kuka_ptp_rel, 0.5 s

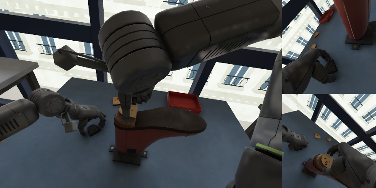R joints -12 141 57 134 104 -90 120, 367 -203 227, 0 0 -100, 74 -68 0, 50, tips 15 14 124, 24 79 125, 6 80 125, -10 40 66, -22 39 60. L joints 95 8 -91 76 96 -51 -18, 518 -135 16, 0 0 -100, -13 99 0, 59, tips 14 -10 125, 24 -83 125, 7 -83 126, -10 -40 66, -22 -39 60. Torso joints 170. Base. Camera 159 -56 482, 59 -52 -62, -59 -80 11

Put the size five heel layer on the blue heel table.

R: GRIP(29.3)
R: SET_thumb({thumb_x 0.2, thumb_y 0.8, thumb_z 0.1})
R: SET_index({index_x 0.0, index_y -2.8, index_z 0.1})
R: SET_middle({middle_x 0.0, middle_y -1.1, middle_z 0.1})
L: GRIP(58.8)
